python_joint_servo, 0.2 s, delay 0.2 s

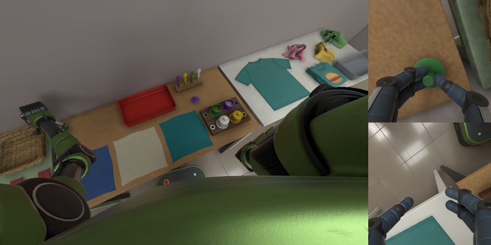R joints 66 12 118 -26 -97 -149, 223 -656 164, 0 -1 -100, 32 95 0, 50, tips 0 -34 146, 12 33 147, -12 33 147. L joints 36 34 62 -23 -62 -142, 579 630 32, 0 0 -100, 35 94 0, 8, tips 0 14 144, 12 -11 146, -12 -11 146. Torso joints 612. Base. Camera 92 -15 795, 40 -10 -91, -25 -97 0
right.servo_j([1.153, 0.210, 2.063, -0.450, -1.698, -2.593])
right.gripper.move(0.050)
right.move_thumb(0.000, -0.034, 0.146)
right.move_index(0.012, 0.033, 0.147)
right.move_middle(-0.012, 0.033, 0.147)
left.servo_j([0.629, 0.585, 1.079, -0.409, -1.084, -2.472])
left.gripper.move(0.008)
left.move_thumb(0.000, 0.014, 0.144)
left.move_index(0.012, -0.011, 0.146)
left.move_middle(-0.012, -0.011, 0.146)
torso.move(0.612)
base.move(0.000, 0.000, 0.000)

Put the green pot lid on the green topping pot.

right.move_index(0.012, 0.032, 0.147)
right.move_middle(-0.012, 0.032, 0.147)
left.servo_j([0.628, 0.583, 1.153, -0.395, -1.150, -2.503])
left.gripper.move(0.000)
left.move_thumb(0.000, 0.006, 0.141)
left.move_index(0.012, -0.004, 0.144)
left.move_middle(-0.012, -0.005, 0.144)
